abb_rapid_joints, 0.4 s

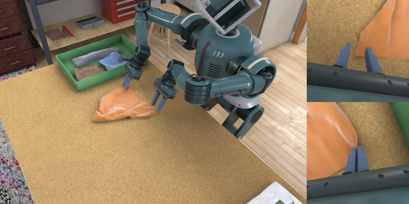R joints 95 74 -112 136 -131 70 79, 404 -282 25, 49 -6 -87, -11 -99 1, 3. L joints 103 2 -107 119 -112 85 123, 360 -39 56, 50 4 -87, 6 -100 -1, 34. Torso joints 278. Base. Camera 871 787 999, -37 -62 -69, -86 51 1
T_ROB_R: MoveAbsJ [95.0,73.7,-111.7,136.4,-131.3,69.7,78.8], vmax, fine, tool0;
T_ROB_R: g_MoveTo 2.7;
T_ROB_L: MoveAbsJ [103.4,1.8,-106.7,118.6,-111.6,85.1,123.1], vmax, fine, tool0;
T_ROB_L: g_MoveTo 34.0;
Set_torso [278.3];
Set_base [0.0,0.0,0.0];

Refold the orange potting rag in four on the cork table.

T_ROB_R: MoveAbsJ [94.9,73.7,-111.8,136.4,-131.4,69.6,78.8], vmax, fine, tool0;
T_ROB_R: g_MoveTo 4.3;
T_ROB_L: MoveAbsJ [102.9,1.1,-107.6,118.1,-112.5,84.4,123.4], vmax, fine, tool0;
Set_base [0.0,0.1,0.0];
